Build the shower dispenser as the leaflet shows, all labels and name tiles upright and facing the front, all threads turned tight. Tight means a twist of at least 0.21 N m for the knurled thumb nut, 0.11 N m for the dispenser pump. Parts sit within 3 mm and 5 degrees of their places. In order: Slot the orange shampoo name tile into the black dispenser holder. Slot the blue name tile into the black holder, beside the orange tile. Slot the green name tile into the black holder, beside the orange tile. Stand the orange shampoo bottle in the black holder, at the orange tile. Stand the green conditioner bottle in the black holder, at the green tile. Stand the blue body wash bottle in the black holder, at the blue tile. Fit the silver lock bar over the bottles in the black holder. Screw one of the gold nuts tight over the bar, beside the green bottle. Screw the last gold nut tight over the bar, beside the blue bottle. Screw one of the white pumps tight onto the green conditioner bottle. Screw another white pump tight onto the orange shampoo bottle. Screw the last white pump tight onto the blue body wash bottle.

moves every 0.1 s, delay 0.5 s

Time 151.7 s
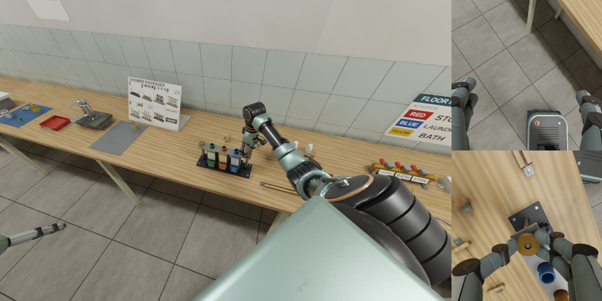C547 R529656392500600500412500452020t500481645i512518646m488518647e564612322 L374619280480591537582495556126t500575645i512426647m488426647e402619201 E465547

R500499499500557500500
R500499499500558500500
R500499499500558500500
R500499499500556500500
R500499499500557500500
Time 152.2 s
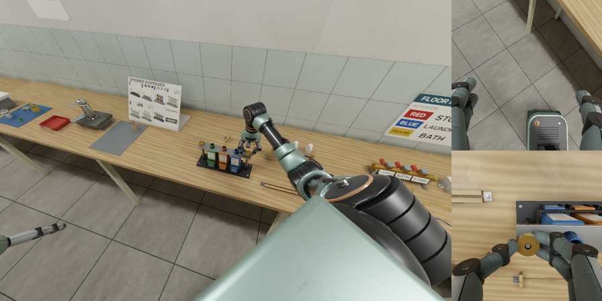C547 R529656392500600499415500552020t500481645i512518646m488518647e564612322 L374619280480591537582495556126t500575645i512426647m488426647e402619201 E465547

R500499499500556500500
R500499499500556500500
R500499499500557500500
R500499499500556500500
R500499499500557500500
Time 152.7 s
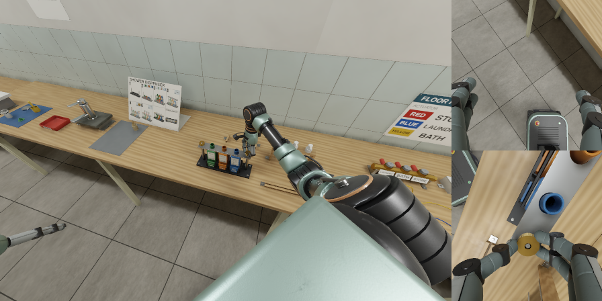C547 R529656392499600499495501600020t500481645i512518646m488518647e564612322 L374619280480591537582495556126t500575645i512426647m488426647e402619201 E465547

R501499499500557500500
R501499500500557500500
R501499499500556500500
R501499499500557500500
R501500499500557500500
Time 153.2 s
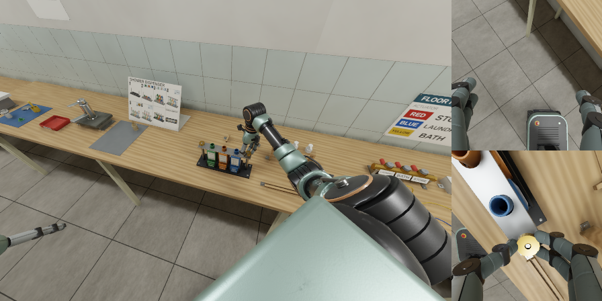C547 R528656392499600500590501543020t500481645i512518646m488518647e564612322 L374619280480591537582495556126t500575645i512426647m488426647e402619201 E465547

R501499499500545500500
R501499499500524500500
R501499499500507500500
R500499499500501500500
hold
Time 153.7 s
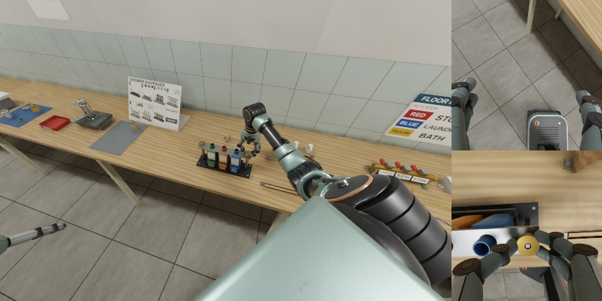C547 R528657392500600500587501451020t500481645i512518646m488518647e564612322 L374619280480591537582495556126t500575645i512426647m488426647e402619201 E465547

Rt500511496i500492498m500490497
Rt500501500i500499500m500499500
Rt500499500i500501500m500501500
Rt500497500i500502500m500502500
R501500499500489500500t500497500i500503500m500503500
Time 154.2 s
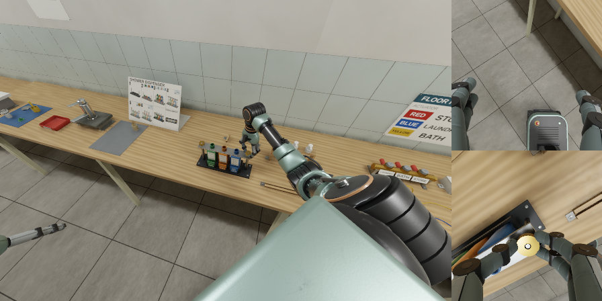C547 R528656393500600500568500426022t500480645i512518646m488519647e564612323 L374619280480591537582495556126t500575645i512426647m488426647e402619201 E465547

R500500498500467500500
R500499498500451500500
R500498498500445500500t500499500i500502500m500502500
R500498498500444500500
R501499498500443500500t500499500
R501499499500444500500i500501500
R501499499500444501500
R501499498500442501500
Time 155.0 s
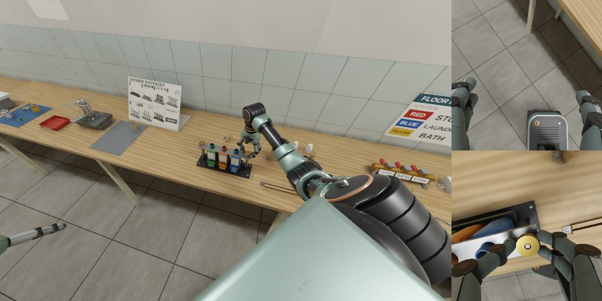C547 R528657392500600500598500481028t500477646i512522647m488522647e564612322 L374619280480591537582495556126t500575645i512426647m488426647e402619201 E465547

R501499498500443500500
R501498499501444500500
R501498499500443500500
R501499499500444500500
R500499499500442500500
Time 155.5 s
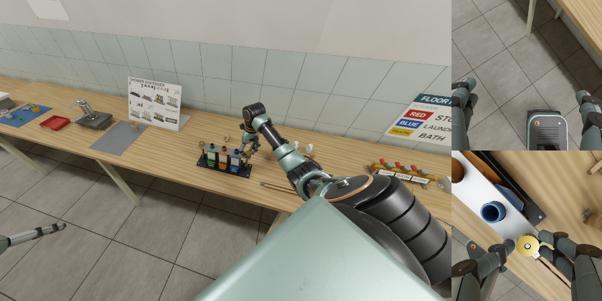C547 R528657392499600500571501570030t500476646i512523647m488523647e564612322 L374619280480591537582495556126t500575645i512426647m488426647e402619201 E465547

R501499499500442500500
R501499499500443500500
R501499499500443500500
R501499500500443500500
R501499500500443501500
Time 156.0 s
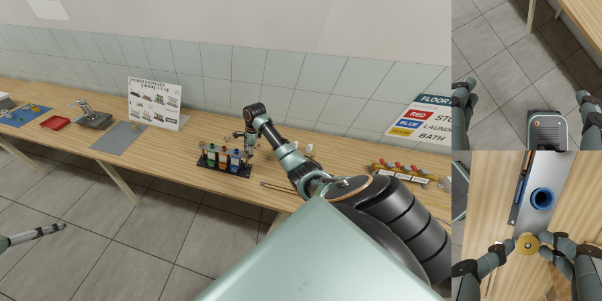C547 R529657392500600500474500596030t500476646i512523647m488523647e564612322 L374619280480591537582495556126t500575645i512426647m488426647e402619201 E465547

R500499500500443501500
R500499499500444500500
R500498499501443500500
R500499499501443500500
R500499500500443500500
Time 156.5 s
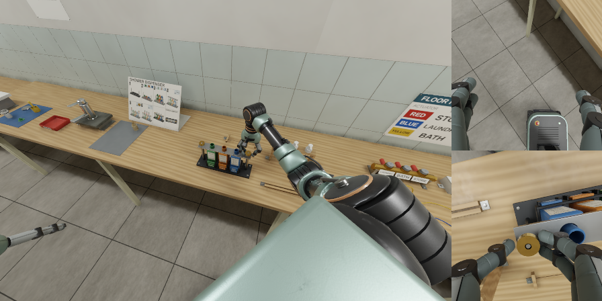C547 R529657392500600500401500512030t500476646i512523647m488523647e564612322 L374619280480591537582495556126t500575645i512426647m488426647e402619201 E465547

R500499500500443500500
R500499499500443500500
R500499498500443500500
R500498499500449500500
R500498499500469500500
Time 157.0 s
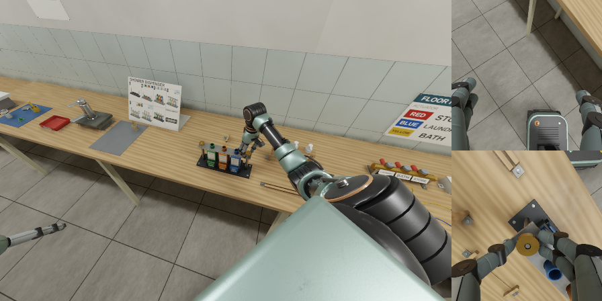C547 R529657393500600500433500426030t500476646i512523647m488523647e564612323 L374619280480591537582495556126t500575645i512426647m488426647e402619201 E465547

hold
hold
Rt500501500i500499500m500498499
Rt500505500i500495500m500494499
hold
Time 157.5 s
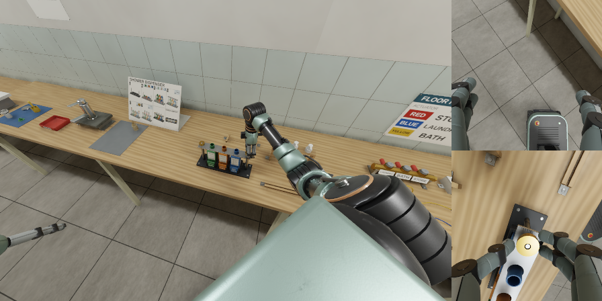C547 R529656393500600500528500404030t500476646i512523647m488523647e564612323 L374619280480591537582495556126t500575645i512426647m488426647e402619201 E465547

R500499499t500505500i500495500m500495500
Rt500501500i500495500m500501500
Rt500504498i500497499m500497499
R500500499500504500500t500512495i500492497m500491497
R500500499500523500500t500517494i500489496m500487496
R501499499501545500500t500515494i500489496m500488496
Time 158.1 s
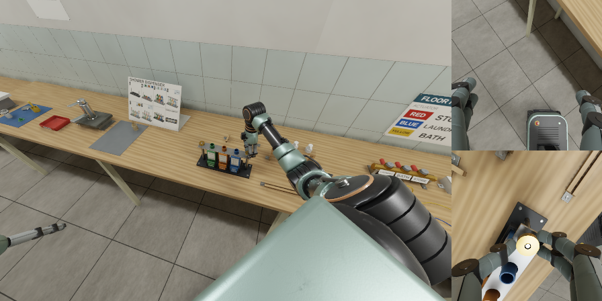C547 R528656393500600499529499404023t500479646i512519647m488520647e564612323 L374619280480591537582495556126t500575645i512426647m488426647e402619201 E465547

R501499499501554500500
R501499498500556500500
R501499498500557501500
R501499498500557501500
R500499498500556500500
R500499498500556500500
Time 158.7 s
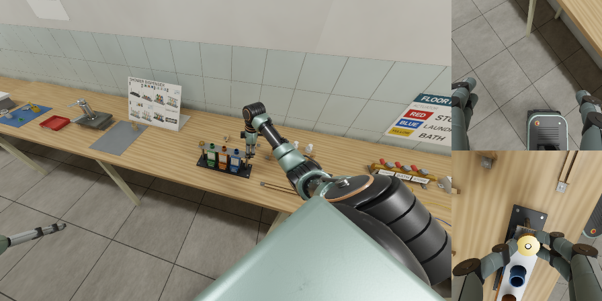C547 R529657393500600500473500404020t500481645i512518646m488519646e564612322 L374619280480591537582495556126t500575645i512426647m488426647e402619201 E465547

R500499498500557500500
R500499499500557500500
R500499499500556500500t500515494i500489496m500488496
R500499499500556500500
R500499499500557500500t500514495m500489496
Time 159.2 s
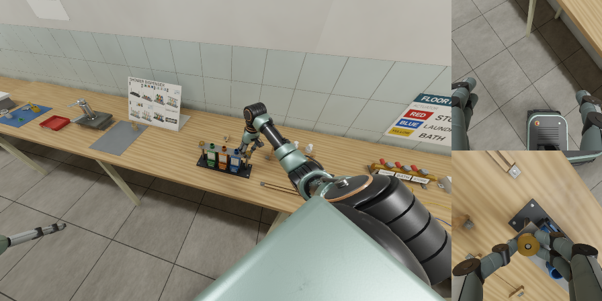C547 R529657392499600500406499466020t500481645i512518646m488518646e565612322 L374619280480591537582495556126t500575645i512426647m488426647e401619201 E465547

R500499499500558500500
R500499499500557500500
R500499499500558500500
R500499499500556500500
R500499499500557500500
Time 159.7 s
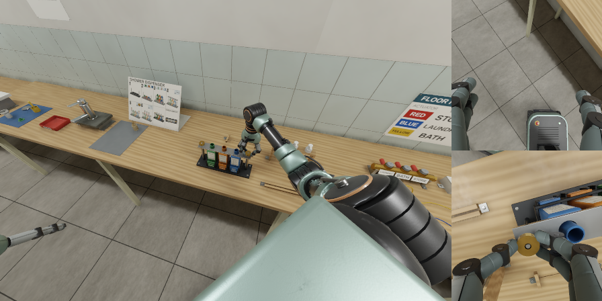C547 R529657392500600500433500574020t500481645i512518646m488518646e565612322 L374619280480591537582495556126t500575645i512426647m488426647e402619201 E465547

R500499499500558500500
R500499499500557500500
R500499499500557500500
R500499499500557500500
R500500499500557500500
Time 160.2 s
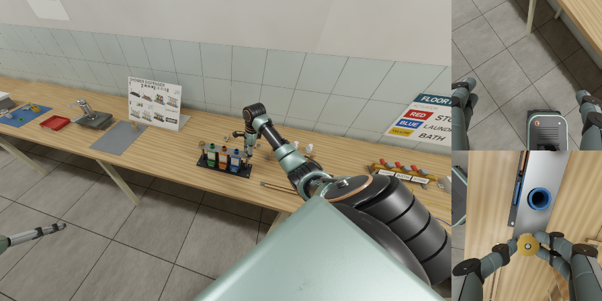C547 R528657392500600500522500598020t500481645i512518646m488518646e564612322 L374619280480591537582495556126t500575645i512426647m488426647e402619201 E465547

R501500499500557500500
R501499499500556500500
R501499499500556500500t500517494i500488496m500488496
R501500499500557500500t500516494
R501500499500540500500t500514495i500490497m500489497
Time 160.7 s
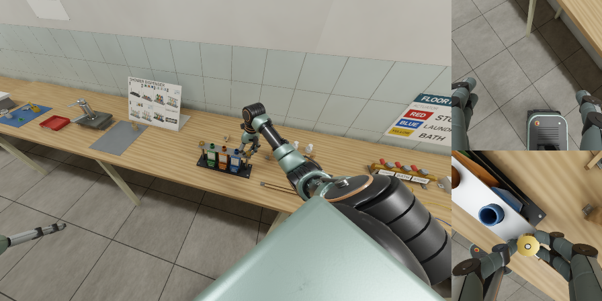C547 R528657392500600500596500527020t500481645i512518646m488518646e564612322 L374619280480591537582495556126t500575645i512426647m488426647e402619201 E465547

R500499499500518500500t500515494i500489496m500489496
Rt500517493i500487495m500487495
hold
Rt500513495i500490497m500490497
Rt500506498i500496499m500496499
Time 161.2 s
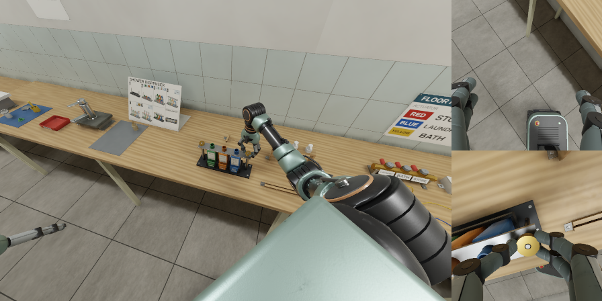C547 R528657393500600500573500431020t500481645i512518646m488518646e564612322 L374619280480591537582495556126t500575645i512426647m488426647e402619201 E465547

Rt500499500i500501500m500501500
Rt500498500i500502500m500502500
R501500499500499500500t500497500i500503500m500503500
R500500499500483500500t500497500i500503500m500503500
R500499498500460500500
R500498498501447500500
R501498498501445500500i500501500
R501499498500443500500t500499500
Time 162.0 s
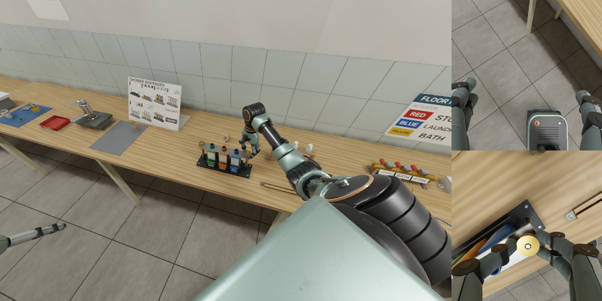C547 R528657393500600500567500426024t500479645i512520646m488520646e563612323 L374619280480591537582495556126t500575645i512426647m488426647e402619201 E465547

R501499499500443500500i500501500
R500499499500443500500m500501500
R501499498500443500500
R501498498500444500500
R501498499500444500500
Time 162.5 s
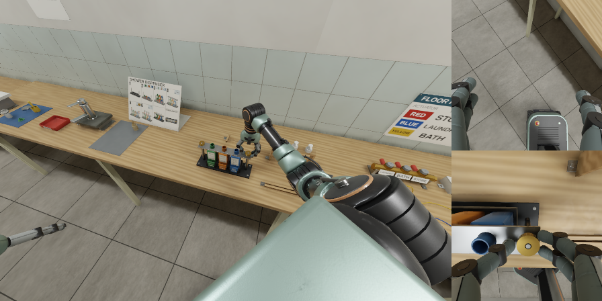C547 R528657392500600500600500508029t500476645i512523647m488523646e564612322 L374619280480591537582495556126t500575645i512426647m488426647e402619201 E465547

R501499499500442500500
R501499499500442500500
R501499499500442500500
R501499499500444500500
R501499499500443500500
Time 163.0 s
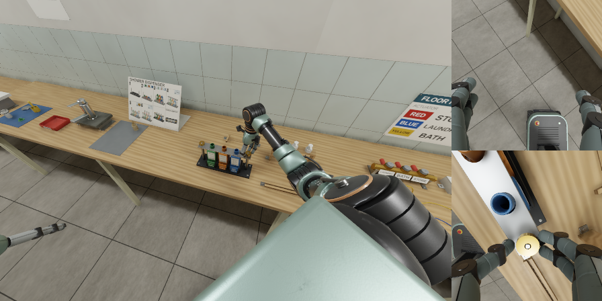C547 R528657392500600500551500586031t500475645i512523647m488524646e564612322 L374619280480591537582495556126t500575645i512426647m488426647e402619201 E465547

R501499499500444500500
R501499499500443500500
R500499500500443500500
R500498500500443500500
R500498500500444500500
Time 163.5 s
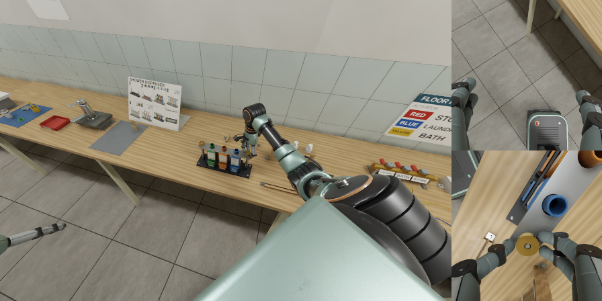C547 R529657392500600500448500585031t500475645i512523647m488524646e564612322 L374619280480591537582495556126t500575645i512426647m488426647e402619201 E465547

R501499499500443500500
R500499499500442500500
R500499499500443500500
R500499499500444500500
R500499499500443500500
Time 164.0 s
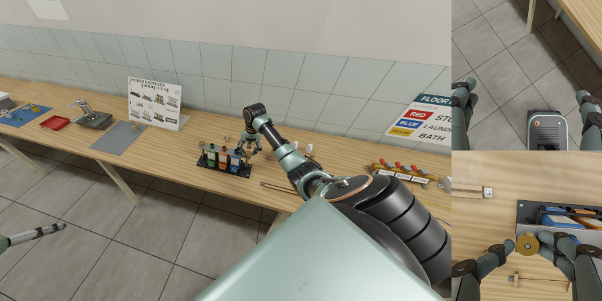C547 R529657392500600500400500496031t500475645i512523647m488524646e564612322 L374619280480591537582495556126t500575645i512426647m488426647e402619201 E465547

R499499499500444500500
R499499499501443500500
R500499499501453500500
R501499499500477500500
hold
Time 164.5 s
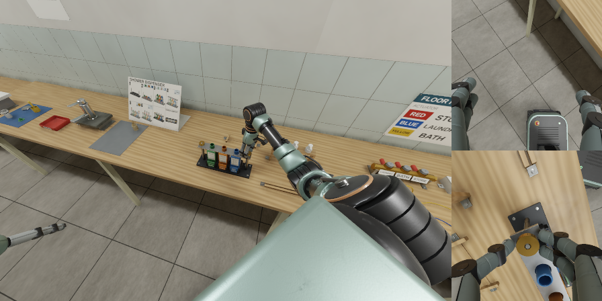C547 R529657393500600500456500410031t500475645i512523647m488524646e564612322 L374619280480591537582495556126t500575645i512426647m488426647e402619201 E465547

hold
Rt500503500i500497500m500497500
Rt500505500i500495500m500495500
hold
Rt500505500i500495500m500495500
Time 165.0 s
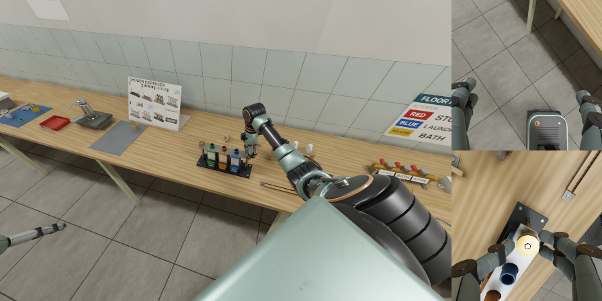C547 R528657393500600500529500404031t500475645i512523647m488524646e564612322 L374619280480591537582495556126t500575645i512426647m488426647e402619201 E465547

Rt500499500i500499500m500495500
R501499499500503500500t500505498i500496499m500497499
R501499499500523500500t500513495i500490497m500491497
R501499499500545500500t500520492i500486495m500487495
R501499499500555500500m500487495
R501499499500557500500t500519492i500486494m500486494
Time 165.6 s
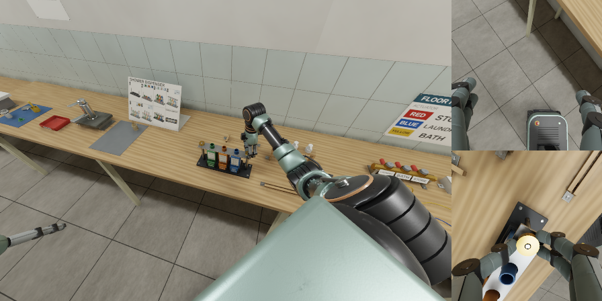C547 R528657393500600500528500404024t500479646i512520647m488519647e564612322 L374619280480591537582495556126t500575645i512426647m488426647e402619201 E465547

R501499498500558500500i500485494m500485494
R501498498500556500500t500520491i500484494m500484494
R500498498500557500500t500521491
R500499498500556500500
R500499498501556500500
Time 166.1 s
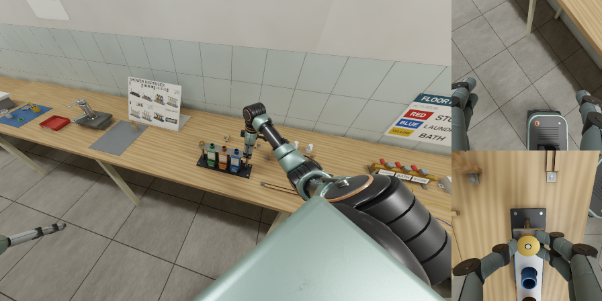C547 R529657393500600500445500417020t500481645i512518646m488518646e564612322 L374619280480591537582495556126t500575645i512426647m488426647e402619201 E465547

R500498498500557500500
R500498499500557500500
R500499499500557500500
R500498499500557500500
R500499499500557500500
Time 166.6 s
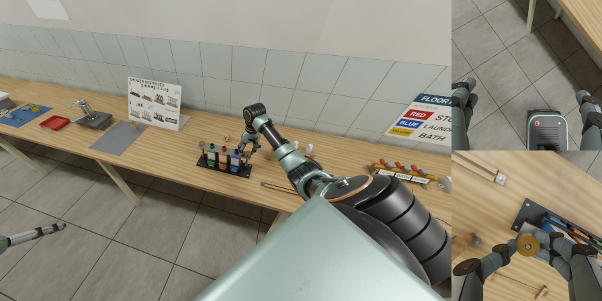C547 R529657392500600500400500498020t500481645i512518646m488518646e564612322 L374619280480591537582495556126t500575645i512426647m488426647e402619201 E465547

R500499499500557500500
R500499499501558500500
R500499499501557500500
R500499499500556500500
R500499500500556500500
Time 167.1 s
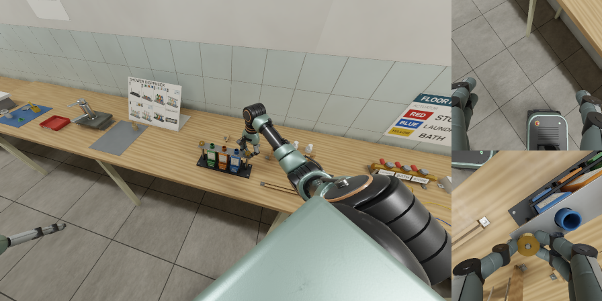C547 R529657392500600500449500586020t500481645i512518646m488518646e564612322 L374619280480591537582495556126t500575645i512426647m488426647e402619201 E465547

R500499500500557500500
R500499500500557500500
R500499500500556500500
R500499500500558500500
R501499500500557500500
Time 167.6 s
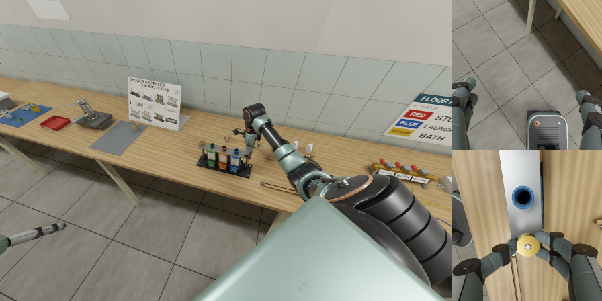C547 R528657392500600500561500579020t500481645i512518646m488518646e564613322 L374619280480591537582495556126t500575645i512426647m488426647e402619201 E465547

R501499499501556500500
R501499499501557500500
R501499500500557500500
R501499499500541500500
R501499499500518500500
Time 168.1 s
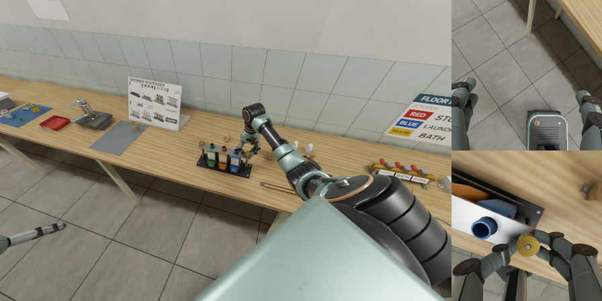C547 R528657393500600500600500496020t500481645i512518646m488518646e563612322 L374619280480591537582495556126t500575645i512426647m488426647e402619201 E465547

hold
hold
Rt500514495i500489497m500490497
Rt500503499i500497499m500497499
Rt500499500i500501500m500501500
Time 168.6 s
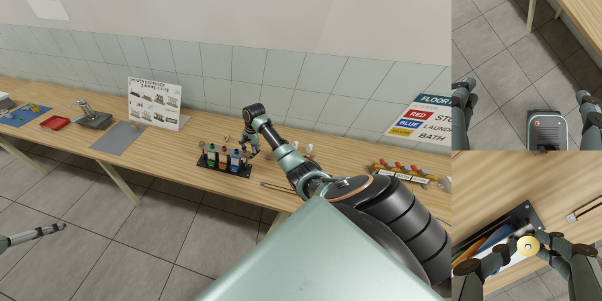C547 R528657393500600500567500426020t500481645i512518646m488518646e564612322 L374619280480591537582495556126t500575645i512426647m488426647e402619201 E465547

R500499499500496500500t500498500i500502500m500502500
R500499499500477500500t500497500i500503500m500503500
R500499499500456500500i500503500m500503500
R500498498500447500500
R500498498500446500500
R501499498500446500500t500499500i500501500
R501499498500446500500i500501500m500501500
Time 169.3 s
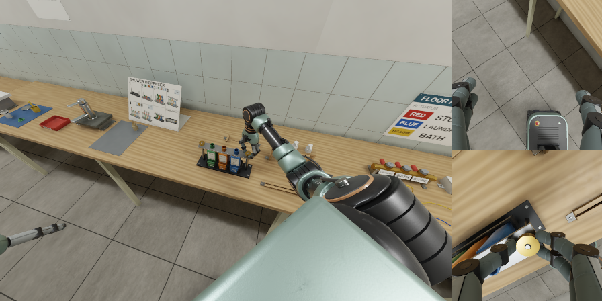C547 R528657393500600500578500437025t500478645i512520647m488521646e563612322 L374619280480591537582495556126t500575645i512426647m488426647e402619201 E465547

R501498498500444500500t500499500
R500498498500444500500
R501499499500445500500
R501499499500446500500
R501498499500446500500
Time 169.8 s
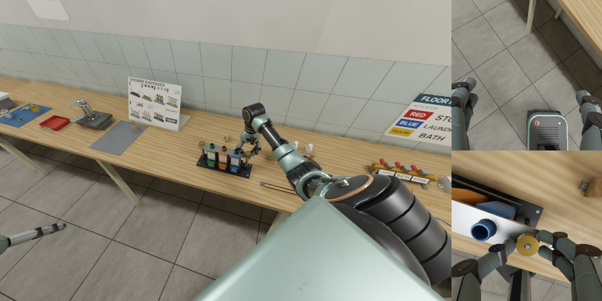C547 R528657392500600500595500532029t500476645i512523647m488523647e564612322 L374619280480591537582495556126t500575645i512426647m488426647e402619201 E465547

R501498498500445500500
R501498498500444500500
R501498499500445500500
R501499500500446500500
R500499500500449500500
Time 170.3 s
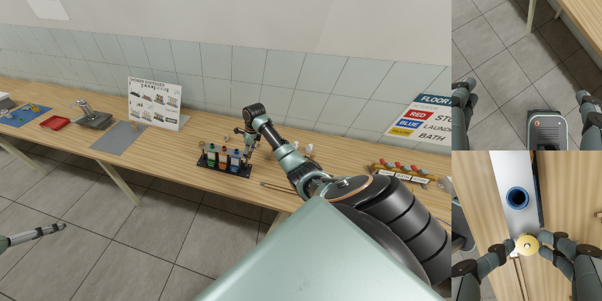C547 R529657392500600500522500598030t500476645i512523647m488523647e564612322 L374619280480591537582495556126t500575645i512426647m488426647e402619201 E465547

R500498499500468500500
R500498499500488500500
R501499499
hold
Rt500504500i500496500m500496500
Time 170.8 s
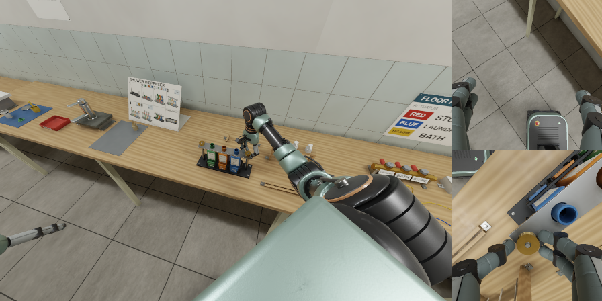C547 R529657392500600500424500565030t500476645i512523647m488523647e564612322 L374619280480591537582495556126t500575645i512426647m488426647e402619201 E465547

R501499499500501500500t500505500i500495500m500495500
Rt500505500i500495500m500495500
Rt500501500i500498500m500495500
Rt500499500i500500499m500498500
Rt500510496i500492497m500493497
R501499499500503500500t500520492i500485495m500487495
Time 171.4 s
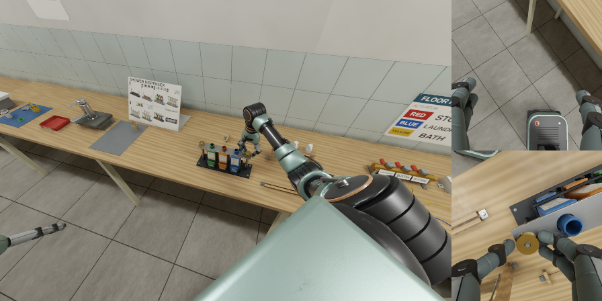C547 R529657392500600500422500562026t500478646i512521647m488521647e565612322 L374619280480591537582495556126t500575645i512426647m488426647e402619201 E465547

R501499499500522500500t500520492i500484495m500487495
R501499499500542500500
R500499499500551500500m500487495
R500499499500553500500t500521491i500483494m500485494
R500499499500553500500t500522490m500484494
R500499499500553500500t500524489i500481493m500483494
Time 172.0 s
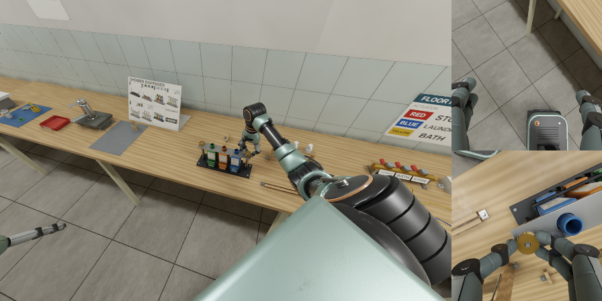C547 R529657392500600500425500566020t500481645i512519646m488518646e565612322 L374619280480591537582495556126t500575645i512426647m488426647e402619201 E465547

R500499499500553500500t500525488i500480492m500482493
R500499499500553500500
R500499499500553500500
R500499499500553500500
R500499499500552500500
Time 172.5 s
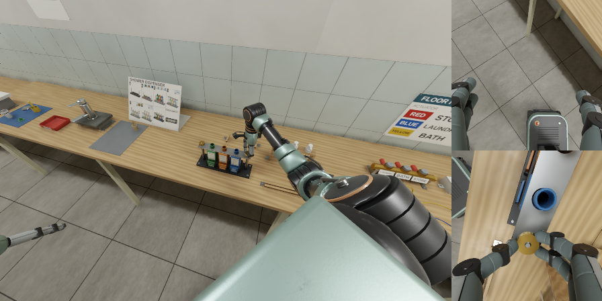C547 R529657392500600500511500599020t500481645i512518646m488517646e564612322 L374619280480591537582495556126t500575645i512426647m488426647e402619201 E465547

R500499499500550500500
R500499499500544500500
R500499499500539500500
R500499499500536500500
R500499499500535500500
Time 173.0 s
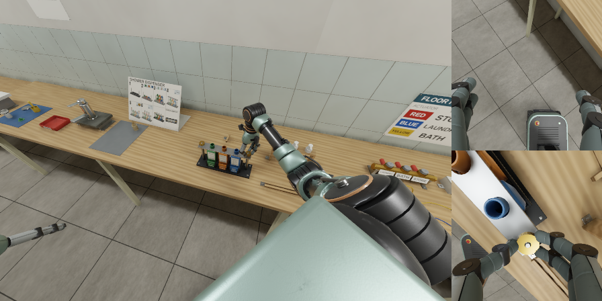C547 R528657392500600500593500536019t500481645i512518646m488517646e564612322 L374619280480591537582495556126t500575645i512426647m488426647e402619201 E465547

R500499499500535500500
R501499499500533500500
R501499499500520500500
R500499499500507500500
hold
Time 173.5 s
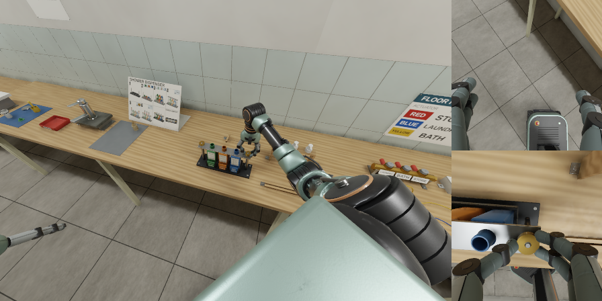C547 R528657392500600500595500470019t500481645i512518646m488517646e564612322 L374619280480591537582495556126t500575645i512426647m488426647e402619201 E465547

hold
R500499498500501500500t500513495i500491497m500490497
Rt500501500i500499500m500499500
Rt500499500i500501500m500501500
R500499498500497500500t500497500i500503500m500503500
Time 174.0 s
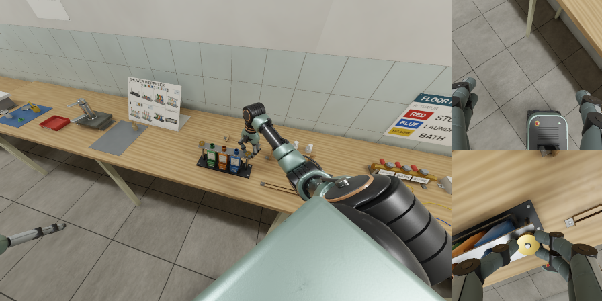C547 R528657393500600500578500437019t500481645i512517646m488518646e563612322 L374619280480591537582495556126t500575645i512426647m488426647e402619201 E465547

R500499499500481500500t500497500i500503500m500503500
R501499499500467500500
R501498500501476500500
hold
R501499499500499500500i500501500m500501500
Rm500501500
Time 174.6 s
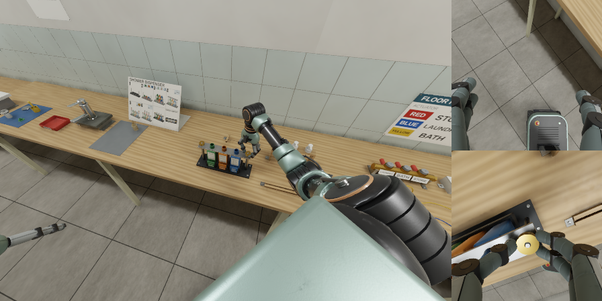C547 R528657392500600499585500447026t500478645i512521646m488520646e563612323 L374619280480591537582495556126t500575645i512426647m488426647e402619201 E465547

Rt500499500i500501500
Rt500504500i500496500m500496500
R500499498i500495500m500495500
Rt500505500i500495500m500495500
R500499498t500501500i500499500m500499500
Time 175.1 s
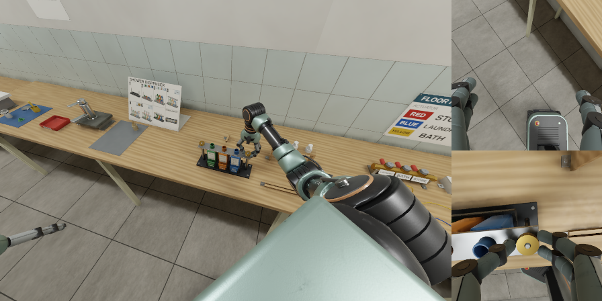C547 R528657393500600500594500466029t500477645i512522647m488522647e563612322 L374619280480591537582495556126t500575645i512426647m488426647e402619201 E465547

Rt500510496i500493497m500493497
Rt500520491i500485494m500485494
R500499498500502500500t500527487i500479491m500480491
R500498498500514500500t500525488i500480492m500481492
R500498499500526500500m500481493
R500498499500532500500
R500498498500530500500
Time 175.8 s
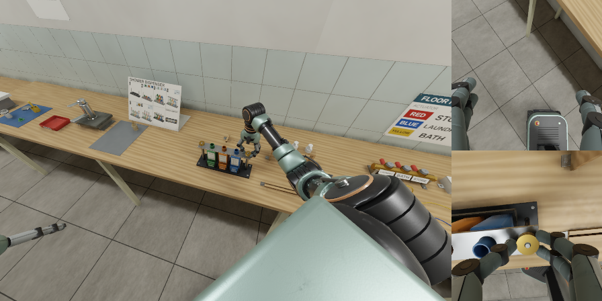C547 R528657392500600500594500466021t500480645i512519646m488518646e563612322 L374619280480591537582495556126t500575645i512426647m488426647e402619201 E465547

R500498498500519500500
hold
hold
hold
Rt500513496i500491497m500490497
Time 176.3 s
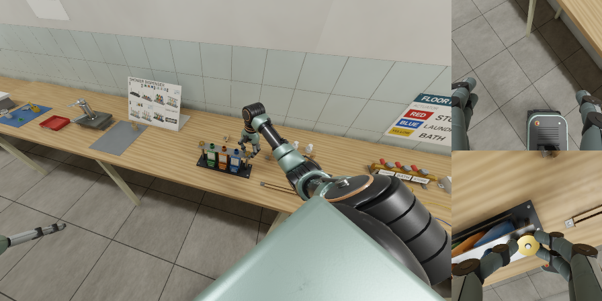C547 R528657392500600500572500431019t500481644i512517646m488518646e563612322 L374619280480591537582495556126t500575645i512426647m488426647e401619201 E465547

R500498498501502500500t500501500i500499500m500499500
Rt500499500i500501500m500501500
R499498498500498501500t500498500i500503500m500503500
R500499498500486500500t500498499
R500499499500475500500
R500499499500470500500i500501500
R501498499500470500500
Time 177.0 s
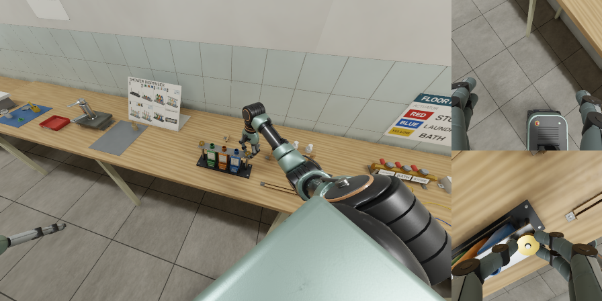C547 R528657393500600500567500426023t500479645i512518646m488520647e563612322 L374619280480591537582495556126t500575645i512426647m488426647e401619201 E465547

R501499499500482500500t500501500
R501499499500493500500
Rt500500501i500501500m500501500
hold
Rt500502501i500496500m500496500
